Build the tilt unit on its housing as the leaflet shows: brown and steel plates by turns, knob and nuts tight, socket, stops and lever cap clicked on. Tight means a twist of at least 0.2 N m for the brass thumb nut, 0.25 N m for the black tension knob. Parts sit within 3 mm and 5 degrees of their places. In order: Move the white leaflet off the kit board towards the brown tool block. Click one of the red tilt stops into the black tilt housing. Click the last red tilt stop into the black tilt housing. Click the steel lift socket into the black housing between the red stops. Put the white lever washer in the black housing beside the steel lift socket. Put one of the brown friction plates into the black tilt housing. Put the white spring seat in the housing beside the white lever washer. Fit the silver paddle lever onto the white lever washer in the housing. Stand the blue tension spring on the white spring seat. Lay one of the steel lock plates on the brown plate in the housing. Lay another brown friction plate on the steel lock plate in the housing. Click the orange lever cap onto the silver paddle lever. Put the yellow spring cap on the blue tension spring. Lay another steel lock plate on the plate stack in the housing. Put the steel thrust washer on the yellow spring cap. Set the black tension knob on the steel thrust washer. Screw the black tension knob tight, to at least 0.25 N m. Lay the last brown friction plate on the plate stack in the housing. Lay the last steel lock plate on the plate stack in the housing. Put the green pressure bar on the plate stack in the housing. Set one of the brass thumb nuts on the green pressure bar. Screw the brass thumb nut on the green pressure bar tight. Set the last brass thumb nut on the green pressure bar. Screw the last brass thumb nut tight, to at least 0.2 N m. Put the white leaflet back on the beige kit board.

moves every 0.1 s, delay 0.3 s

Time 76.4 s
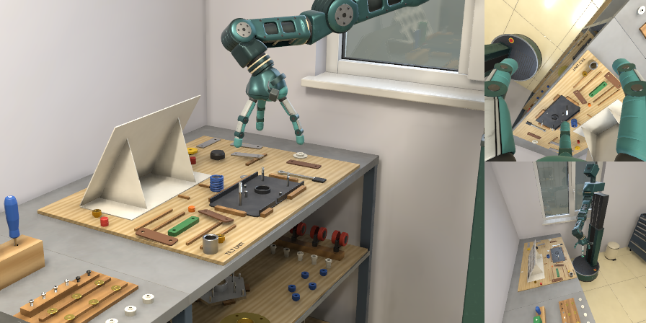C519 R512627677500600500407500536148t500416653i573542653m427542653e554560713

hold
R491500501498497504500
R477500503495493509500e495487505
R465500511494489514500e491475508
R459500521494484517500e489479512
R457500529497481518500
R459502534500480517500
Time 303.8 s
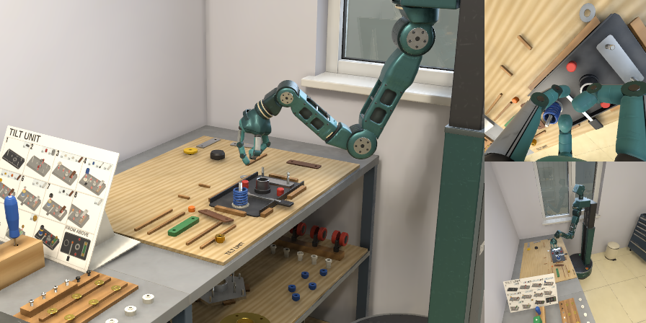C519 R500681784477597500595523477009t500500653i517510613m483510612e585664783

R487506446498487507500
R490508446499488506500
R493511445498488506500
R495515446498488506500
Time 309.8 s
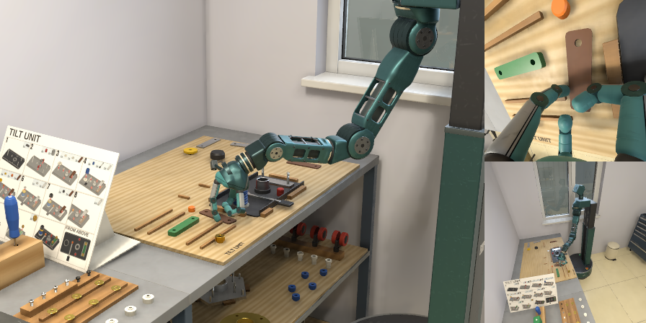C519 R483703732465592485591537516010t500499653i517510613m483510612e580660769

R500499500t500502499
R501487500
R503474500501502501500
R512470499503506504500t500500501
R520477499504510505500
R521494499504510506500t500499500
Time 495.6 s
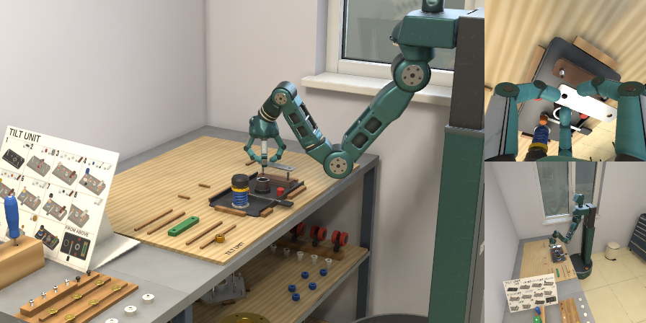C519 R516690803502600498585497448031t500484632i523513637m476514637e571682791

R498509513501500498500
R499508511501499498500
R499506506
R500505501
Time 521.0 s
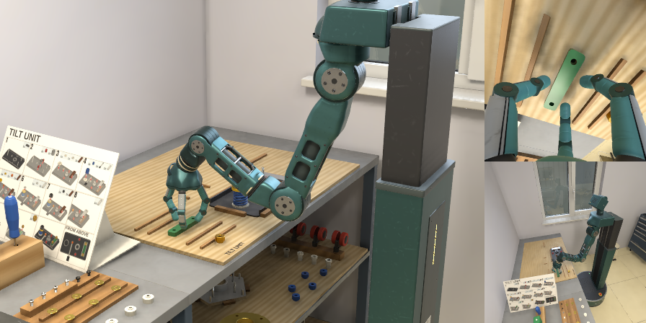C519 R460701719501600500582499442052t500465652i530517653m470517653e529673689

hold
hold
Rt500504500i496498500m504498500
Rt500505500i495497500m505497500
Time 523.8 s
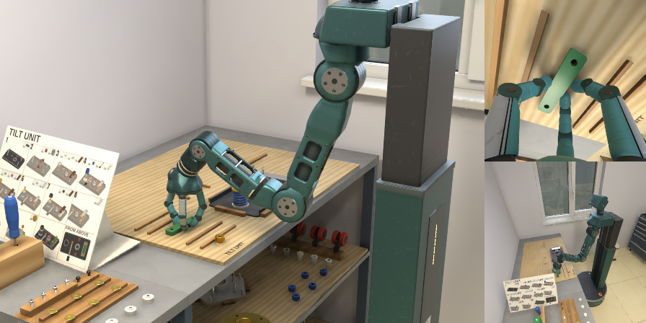C519 R460702719500600500582499442023t500468653i514508651m489506654e530674688

Ri490494494m519489487
hold
Ri491494494m518489487
R499498501
R499489502
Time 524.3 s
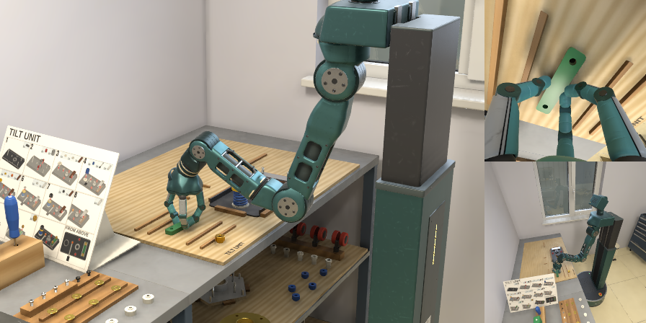C519 R460702719500600500582500442015t500467653i507504647m494504652e530674688

R498481508500503500500i492494494m518489487
R497477523500510500500t500523491i492494494m517488487
R497479539500516500500i492494494m517488487
R501484549500520500500i492493494m517488487
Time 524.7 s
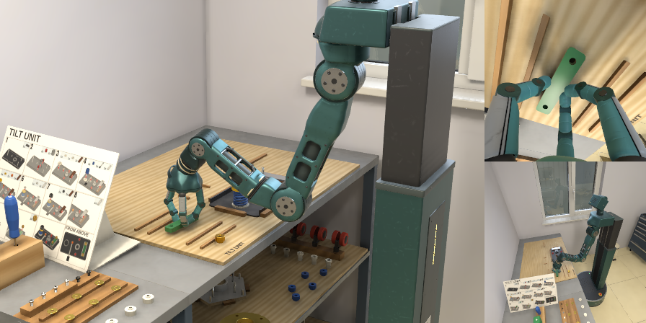C519 R460697721500600500580500439015t500467653i507504647m494504652e528673689

R506488553500522500500i492493494m517488487
R512491553500523500500i492493494m517488487
R517492552501523500500i493493494m517488487
R521493550501523500500i493493495m517487487
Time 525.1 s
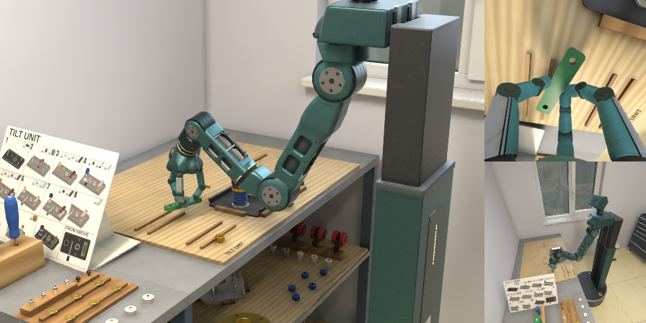C519 R460691739501600499562499421015t500467653i507504647m494504652e520668698

R525494548501523500500i493493495m516487487
R529496546501523500500i493492495m516487487
R533496544501522500500i493492495m516487487
R536496541501522500500i493492494m516487487
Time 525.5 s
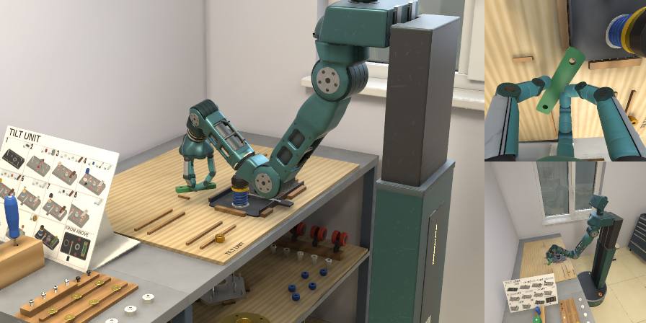C519 R469689760500600499532499405015t500467653i507504648m494504652e519664708

R539496537500523499500i493492494m516486487
R542497534500523499500i494492494m516486487
R545497531501522500500i494492495m516486488
R548497527501522500500i494491495m515486488
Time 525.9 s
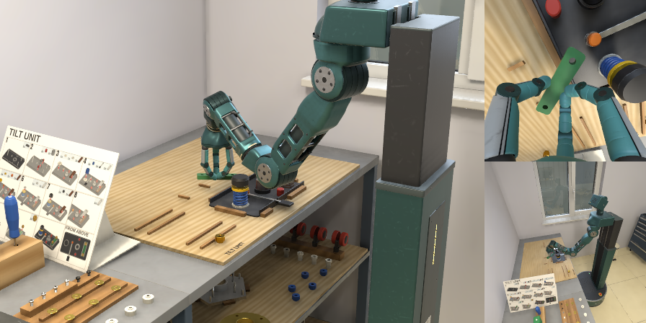C519 R484687778500600499499499400015t500467653i507504648m494504652e522661717

R549497523500522500500i494491495m515486488
R551497519500523499500i494491495m515486487
R550498514500522499500i494491495m515486488
R544497506500518499500i494491495m515485488
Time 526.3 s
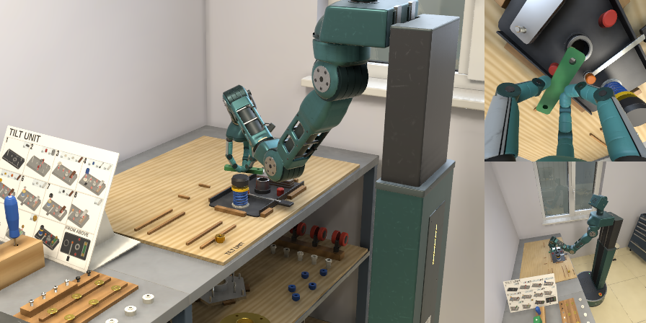C519 R504686790499600499467499406015t500467653i507504648m494504652e528660724

R534497501500514499500i495491495m515485488
R518498499i495491495m515485488
Ri495491495m514485488
R499500500500500500500t500524491i495491495m514485488
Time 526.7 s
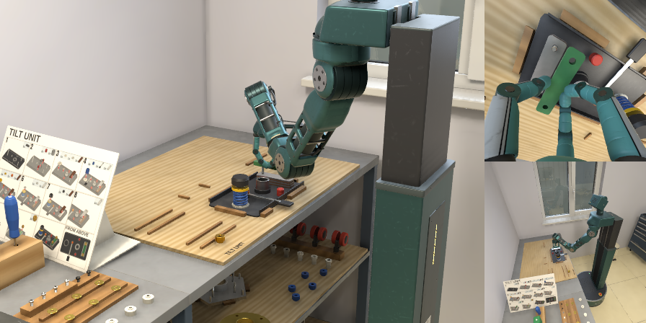C519 R522685793500600499443499418015t500467653i507504648m494504652e535660727

R499500500i495491495m514485488
Ri495491495m514485488
R500501502500499499500i495491495m514485488
R498504508501497499500i496491495m514485488
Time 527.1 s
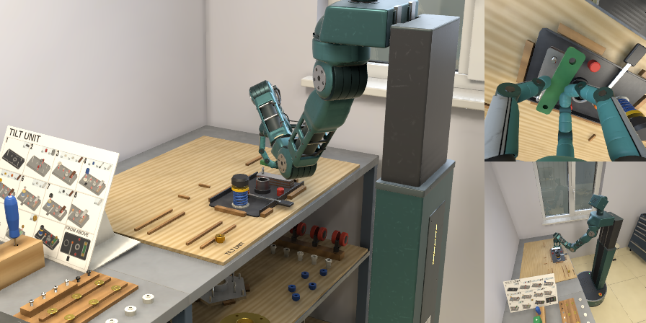C519 R523685793500600499441499419015t500467653i507504648m494504652e535661727

R496506514501496499500i496491495m513485488
R496507516501496499500i496490495m513485488
R497507513501497499500i496490495m513485488
R498506506501498499500i496490496m513485489
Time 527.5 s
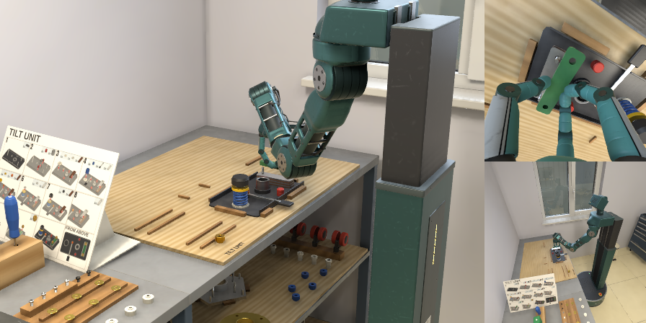C519 R522687797501600500445501417015t500467653i507504648m494504652e535660728

R499505502i496490496m513485489
R500505500i497490496m513485489
R500505499i497490496m513485489
Ri497490496m512485489
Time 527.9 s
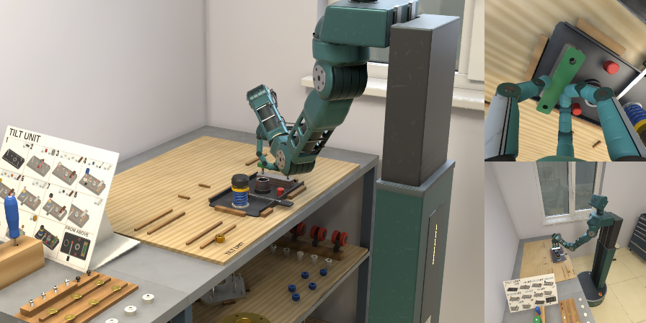C519 R522690800502600501447502415015t500467653i507504648m494504652e534659729

R500501500i497490496m512485489
Ri497490496m512485489
Rt500524490i497490496m512485489
R500501500i497490496m512485489
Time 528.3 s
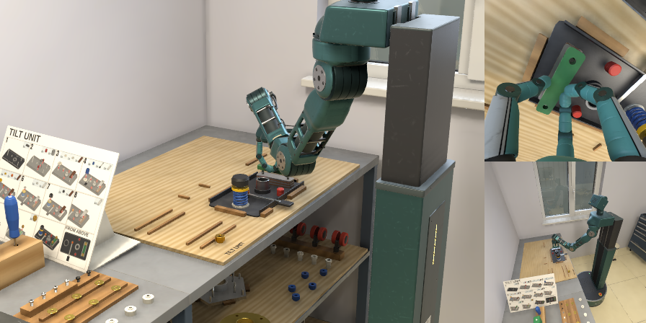C519 R522691800502600501447502415015t500467653i507504648m494504652e534659728

R500506500i498490496m512484489
R500510500i498490496m511484489
R500510499i498490496m511484489
R500506500i498490496m511484489
R500503500i498490496m511484489
Ri498490496m511484489
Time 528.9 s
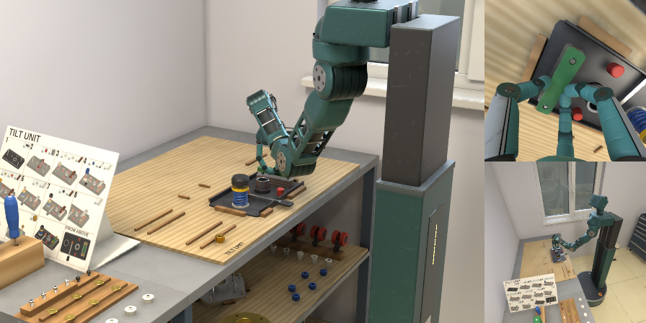C519 R522694800502600501447502416015t500467653i507504648m494504652e535660727

Ri498490497m511484490
Ri499490497m511484490
Rt500516495i498495498m508492494
Rt500504499i500498500m502497499
Rt500499500i501500500m499500500
Rt500499500i501501500m499501500
Rt500499499i502501500m498501499
Rt500499499i503502500
Rt500494499i511506502m491505500
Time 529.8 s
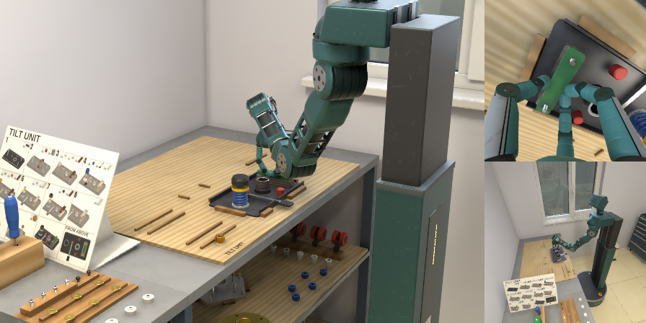C519 R522695800502600501447502415019t500464653i508504648m492505652e535660727

Rt500489500i519511504m479512500
Rt500491500i519511504m475515500
Rt500497500i514508502m483510500
Rt500502500m493504501
Rt500504500i504502501
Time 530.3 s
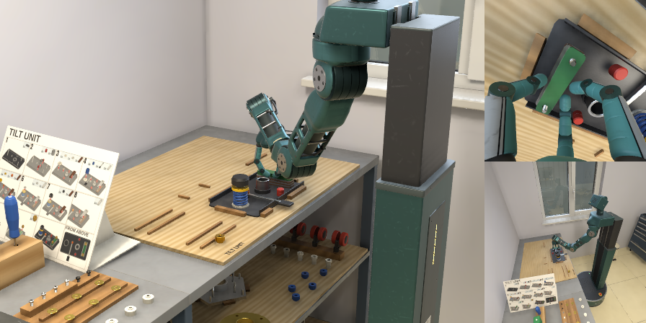C519 R522695800502600501447502415045t500456653i521512651m479512652e535660727

Rt500504500
Rt500505500
Rt500505500
Rt500503500
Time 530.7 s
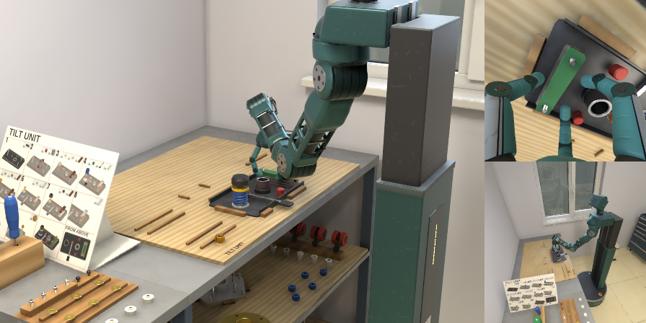C519 R522695800502600501447502416061t500458653i532518652m467519653e535660727

hold
hold
R500488500t500504500i496498500m504498500
R497477500t500510500i491495500m509495500
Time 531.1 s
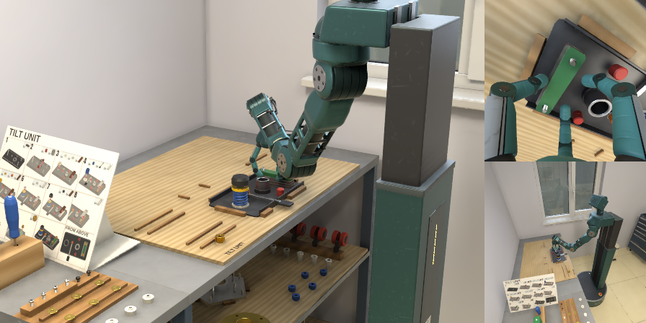C519 R522695800502600501447502416059t500462653i532519653m467519653e535660727

R484476501500496500500t500504499i495497499m505497499
R469483501500492500500t500513495i483490493m517490493
R458488495501488501500t500504500i497498500m503498500
R452493487502486501500t500507498i491495497m509495497
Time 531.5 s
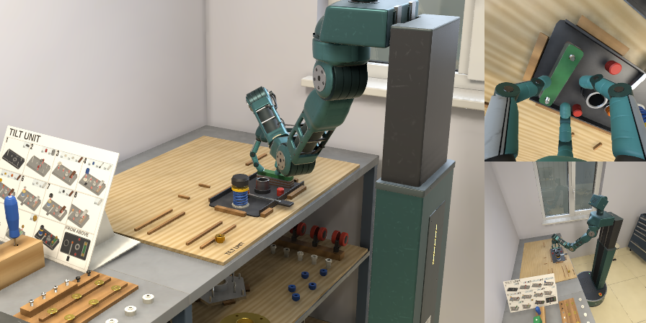C519 R519688800502600501448502414044t500469652i526515653m473515653e533658729

R451496480502486501500t500496502i505503503m496503503
R453497475502486501500t500502500i497498500m503498500
R456497470502486502500t500498502i505503502m495503502
R459498467501486502500
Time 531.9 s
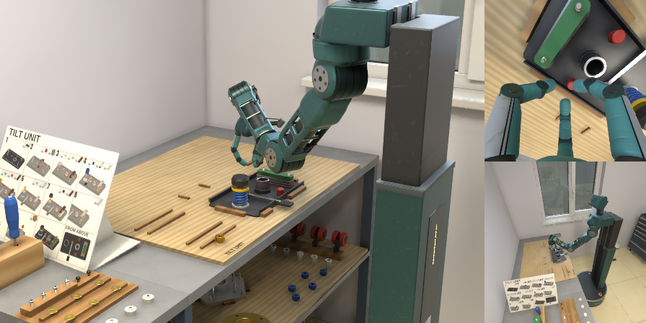C519 R500685796501600503465504406028t500475650i518510650m482511650e525657727

R462499463501486501500
R465499460501486501500i502501501
R469500457501485502500
R473500455501485502500
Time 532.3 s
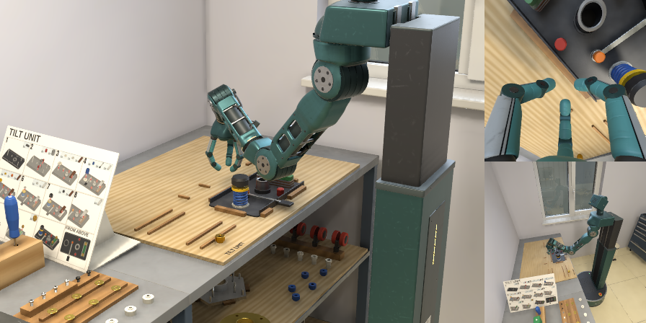C519 R483684782498600506485506401035t500474652i522513652m477513652e519660718

R477500453501486502500
R481500451501486502500
R486501449501486501500
R490502447501486501500
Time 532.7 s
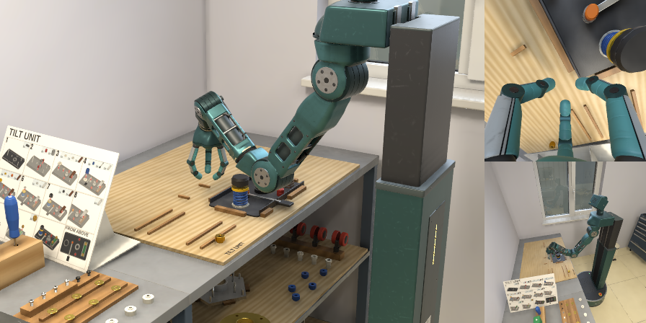C519 R470683761494600508508508401036t500474652i523513653m477513652e518664708

R495502447500486502500
R500502447500486502500
R505502448500486502500
R510503448500486501500
